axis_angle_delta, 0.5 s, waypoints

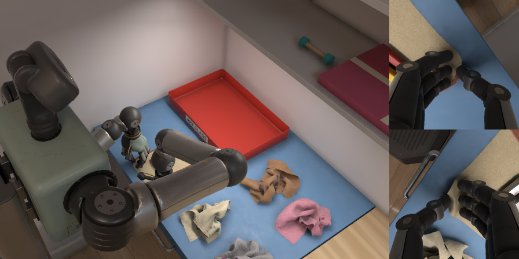R 368 25 18, -1 0 -100, 74 67 0, 10, tips 0 -14 145, 23 14 146, 0 14 147, -23 14 146. L 382 250 18, 0 0 -100, -67 74 1, 5, tips 0 12 145, 23 -11 147, 0 -10 147, -23 -11 147. Base. Camera -91 -763 1349, 41 55 -73, 81 -59 1

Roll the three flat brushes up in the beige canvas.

right position: 0.3 0.2 -0.2; rotation: -0.30 0.88 -0.38 0.1; gripper: 0.1; thumb: 0.0 0.8 0.0; index: 0.0 -0.9 0.0; middle: 0.0 -0.9 0.0; ring: 0.0 -0.9 0.0
left position: 0.1 -0.2 -0.2; rotation: 0.38 0.92 0.07 0.5; gripper: 0.0; thumb: 0.0 -1.0 0.0; index: 0.0 0.9 0.0; middle: 0.0 1.0 0.0; ring: 0.0 1.0 0.0
base: 0.0 0.0 0.0
